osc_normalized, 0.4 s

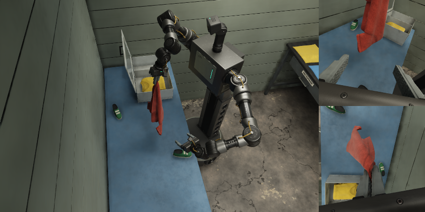R 534 -20 623, 26 -1 -97, 97 0 26, 3. L 513 289 332, 3 -90 -44, -100 -3 0, 91. Base. Camera 1086 885 1772, -33 -51 -80, -84 54 0

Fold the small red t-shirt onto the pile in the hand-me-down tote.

[0.000, 0.000, 0.000, 0.000, 0.000, 0.000, 0.90, 0.000, 0.000, 0.000, 0.000, 0.000, 0.000, -0.65, 0.000, 0.000, 0.000]
